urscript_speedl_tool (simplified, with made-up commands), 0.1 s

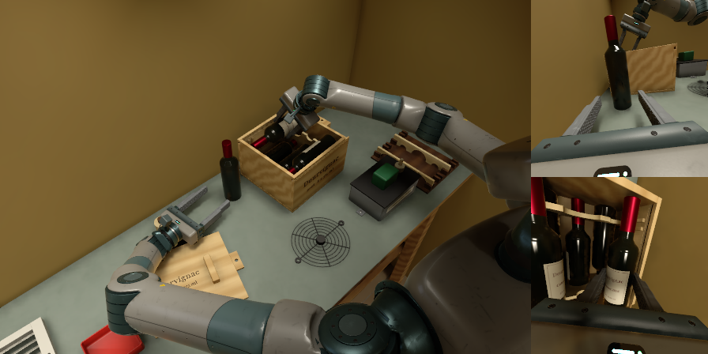R 45 837 1003, -31 85 43, -60 -53 60, 58. L -178 930 776, 62 5 78, 78 0 -62, 86. Base. Camera 989, -1 73 68, 100 2 0

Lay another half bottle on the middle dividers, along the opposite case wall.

right: speedl(in_tool([0.012, -0.041, 0.072, 0.00, 0.00, 0.00]), a=5)
right: rq_move(159)
left: speedl(in_tool([0.000, 0.000, 0.000, 0.00, 0.00, 0.00]), a=5)
left: rq_move(83)
set_base([0.000, 0.000, 0.00])
